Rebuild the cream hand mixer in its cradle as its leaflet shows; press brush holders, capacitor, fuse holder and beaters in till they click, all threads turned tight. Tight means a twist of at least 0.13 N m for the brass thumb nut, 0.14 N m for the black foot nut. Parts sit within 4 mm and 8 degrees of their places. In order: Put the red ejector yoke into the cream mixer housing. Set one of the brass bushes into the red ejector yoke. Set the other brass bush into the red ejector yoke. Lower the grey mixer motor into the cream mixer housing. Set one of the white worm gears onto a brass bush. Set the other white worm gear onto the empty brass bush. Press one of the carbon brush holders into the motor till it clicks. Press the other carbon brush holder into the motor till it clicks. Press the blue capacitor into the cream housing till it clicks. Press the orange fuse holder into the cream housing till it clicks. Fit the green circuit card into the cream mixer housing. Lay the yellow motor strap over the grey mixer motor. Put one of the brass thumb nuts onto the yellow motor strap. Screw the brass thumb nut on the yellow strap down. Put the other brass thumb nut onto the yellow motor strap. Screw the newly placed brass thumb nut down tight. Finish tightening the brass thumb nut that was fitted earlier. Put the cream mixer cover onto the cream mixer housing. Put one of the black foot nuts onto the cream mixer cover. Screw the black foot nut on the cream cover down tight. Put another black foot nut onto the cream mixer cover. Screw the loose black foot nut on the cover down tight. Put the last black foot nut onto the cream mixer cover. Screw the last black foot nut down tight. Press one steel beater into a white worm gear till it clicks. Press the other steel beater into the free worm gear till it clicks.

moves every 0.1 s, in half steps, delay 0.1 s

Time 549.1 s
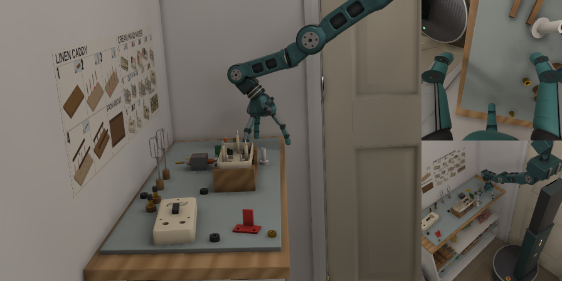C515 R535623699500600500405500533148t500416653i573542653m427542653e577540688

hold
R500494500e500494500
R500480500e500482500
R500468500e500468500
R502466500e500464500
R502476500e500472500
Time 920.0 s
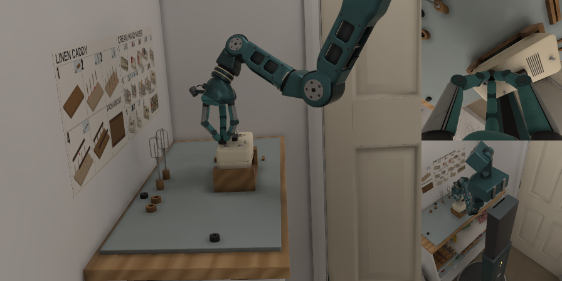C515 R501595620500600500597500525010t500487652i512507652m488507652e565561587

R498504500500608500500i500500501
R498498500500524500500
R500492500500434500500
R500494500500390500500
R500498502500382502500
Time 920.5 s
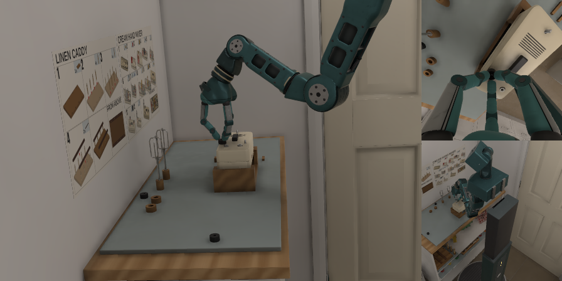C515 R501594620501600500600499506011t500486653i512507653m488507653e567563583

R500506502500380502500
R498510502500394502500i500500499
R498512500498478500500
R500514498498570498500
R500512498500614498500
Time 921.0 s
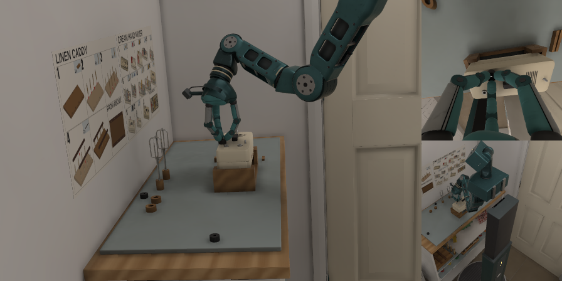C515 R501595620500600500577500564010t500487652i512507652m488507652e561558592

R500512498500622500500
R500508500500624500500i499499500
R500504500502608500500
R500498500502524500500
R500492500500436500500t500498501
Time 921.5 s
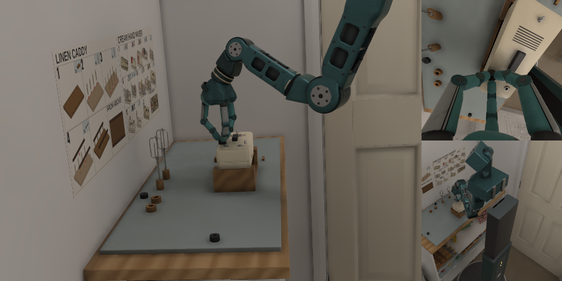C515 R501595620501600500596499472010t500487652i512507652m488507653e567564582

R500494502500390500500
R500498504500380502500t500500501
R500506502500380502500t500501500
R498510502500396502500
R498512500500478500500
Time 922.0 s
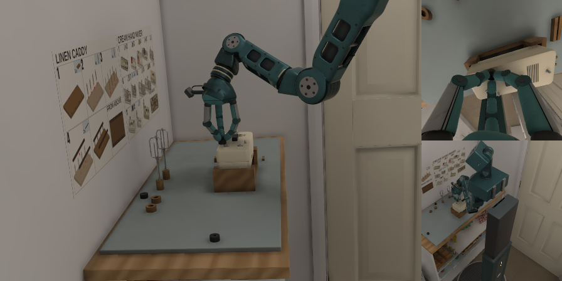C515 R501595620500600501576500565010t500487653i511507652m488507653e563559590

R500514500500568500500
R502514500500614500500t500499500
R502512500498624500500
R500508500498624500500i501500501
R498504500500608500500
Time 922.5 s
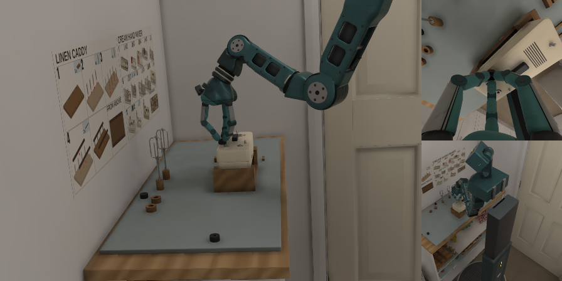C515 R501595620500600499600500503010t500487652i511506652m488507652e566562585

R500498500502524500500
R500494500502434500500
R500494502502390500500
R500498504500382500500
R498504502500380500500
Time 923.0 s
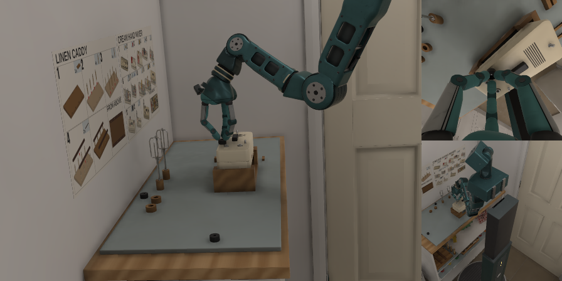C515 R501594620501600500596499528011t500486652i512507653m488507653e566562585

R498510502498396502500i499500499
R498512500498478502500
R500512500500570500500
R500512500500614500500
R500512500500624500500
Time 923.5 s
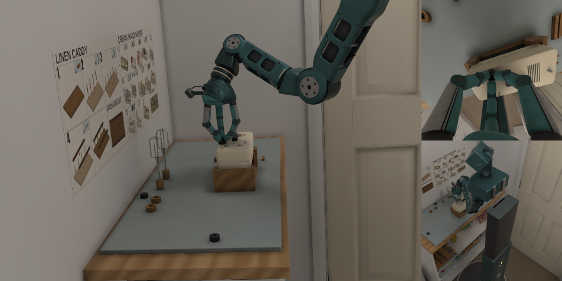C515 R501595620500600500589500546011t500486652i512507652m488507652e563559590

R498508500500624500500
R498502500502608500500
R500496500502524500500
R500492502502434500500
R500494502500390500500
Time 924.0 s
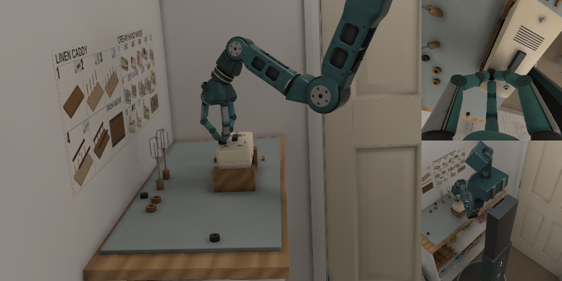C515 R501594619501600499599499485011t500486652i512507652m488507653e567564582

R500498504500382502500
R498504504500380502500
R498510502500396502500
R498512500498478502500
R500512500500570500500
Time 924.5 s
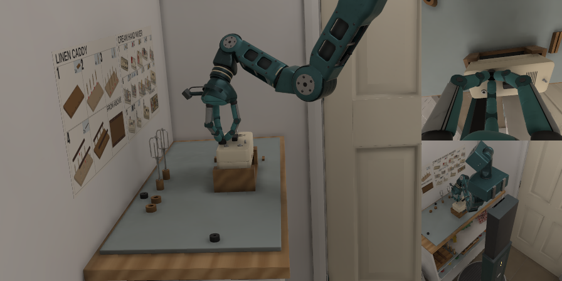C515 R501595620500600500568500573010t500486652i512507652m488507653e561558592

R500512498500614498500i500500501
R500512498500624500500
R498508500500624500500
R498502500502608500500
R498498500502524500500t500501500
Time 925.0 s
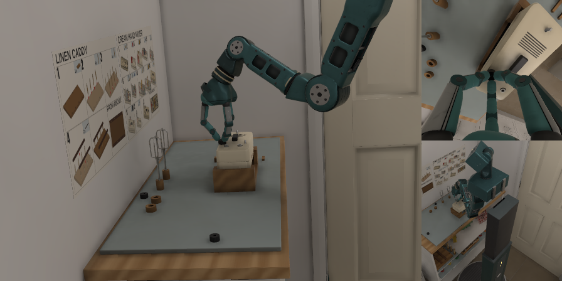C515 R501595620501600499598499482010t500486652i511507653m488507652e567563583

R500492500502434502500
R500494502500392502500
R500498504500390502500
R498498504500428502500
hold
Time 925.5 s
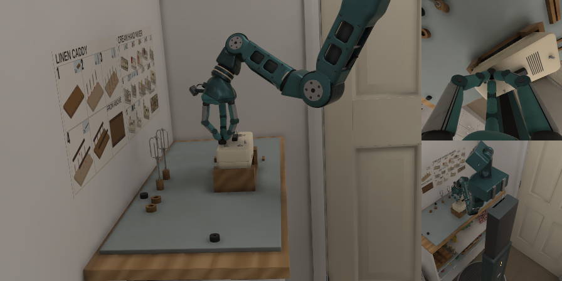C515 R501594620500600500591500542010t500487652i512507653m488507653e565561587

R498498498500496500500
R500500498
R500500500500492500500
R500506502500452500500
R500512502500424500500
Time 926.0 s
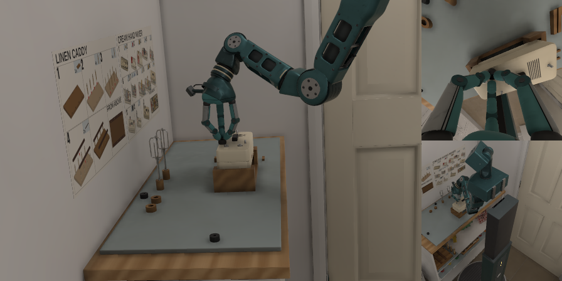C515 R501594620500600500585500553010t500487652i512507653m488507653e563560589

R500514500500484500500
R500514498498568500500
R500514496498612498500
R500512496500622498500t500499501i502501501
R500510496500624500500i502501501
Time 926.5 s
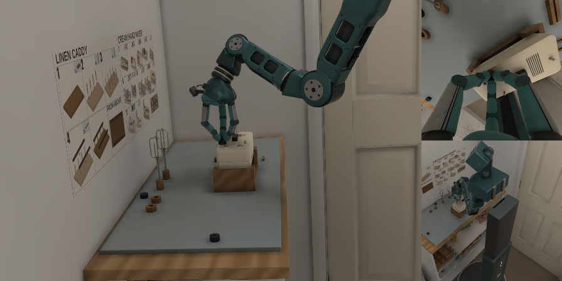C515 R501595620500600500597500525009t500487652i510506652m488507653e565561587

R498504498500608502500i502501501
R498498500500524500500i502501501
R500494500500434500500
R500494502500390500500t500499500
R500498502500380500500i499500500
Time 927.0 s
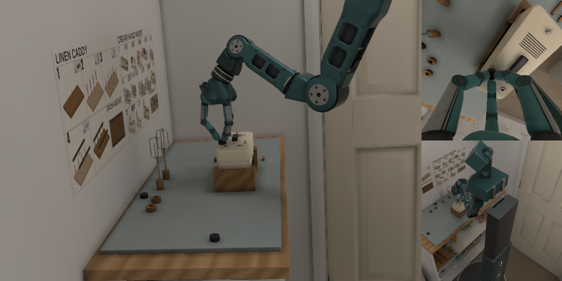C515 R501594619501600500600499505011t500486653i512507653m488507653e567563583

R500504502500380500500
R498510502498396502500t500501500
R498512500498480502500
R500514498498568500500
R502512498500614498500
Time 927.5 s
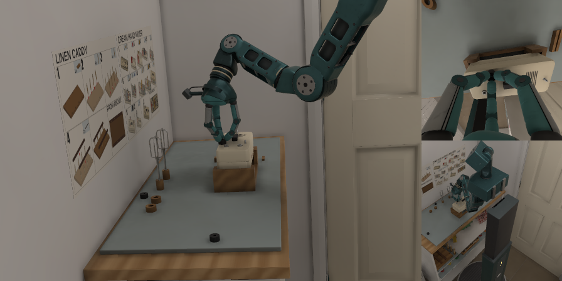C515 R501595620500600500577500563010t500487653i512507653m488507653e561558591

R500512498500624498500
R500508498500624500500
R500504498502608502500
R498498500502524502500t500500499i499500499
R500492500500434500500
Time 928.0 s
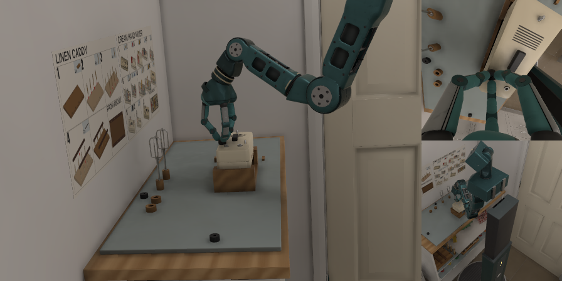C515 R501595620500600500596500472011t500487653i512507653m488507653e568564581

R500494502500390500500
R500498504500382500500
R498506502500380500500t500500501
R498510502500396502500
R498510500498478502500
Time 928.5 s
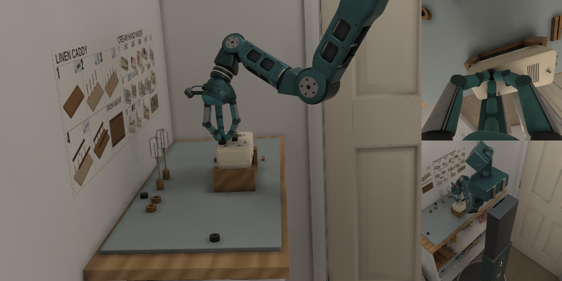C515 R501595620500600501576499565010t500487652i511507652m488507653e563559590

R500512500498568500500i500500501
R502514498500614498500t500499500i501500501
R502512498500624498500
R502508498500624500500
R500504498502608500500i501501502
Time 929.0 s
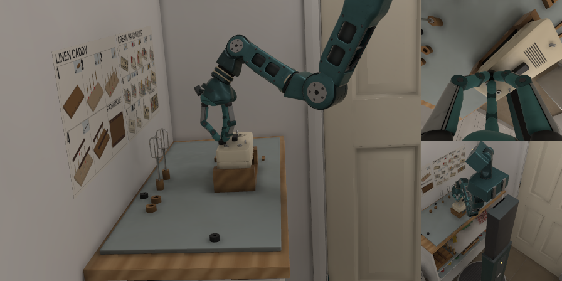C515 R501595620501600500600499503010t500487652i511506652m488507653e566562585

R500498498502524500500t500499501
R500492498500436500500
R500494502500392502500
R500498504500380502500
R500506504500380502500t500501499i499500499
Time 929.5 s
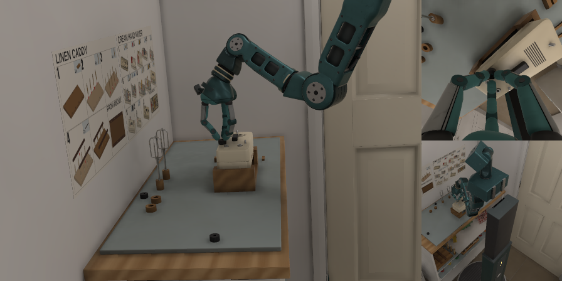C515 R501594620501600500596499527011t500486653i512507654m488507653e566562585

R498510502498396502500
R498512500498478500500
R500514500500568498500
R500512498500614500500
R500512498500624500500t500499501
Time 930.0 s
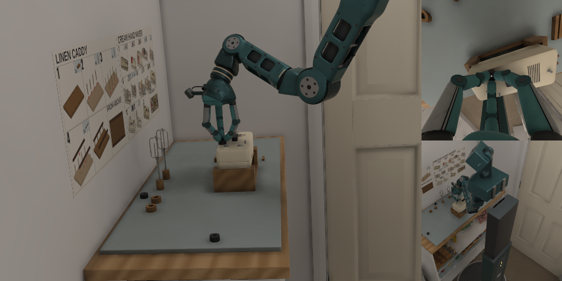C515 R501595620500600500589500546010t500487652i512507652m488507653e563559590

R500508500500624500500
R500504500502608500500
R500498500502524500500
R500492500500436500500t500499501
R500494502500390500500
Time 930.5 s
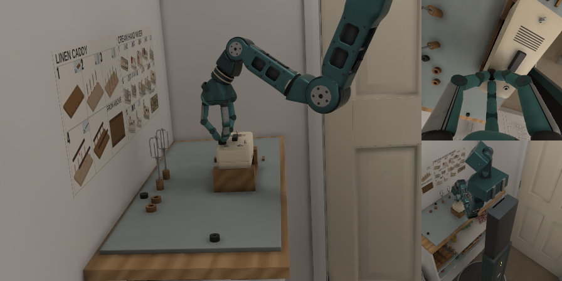C515 R501595619501600500599499485011t500486653i512507653m488507653e567564582

R500498504500380502500
R498504504500380502500
R498510502500396502500
R498512500500480500500t500501499
R500512500500570500500
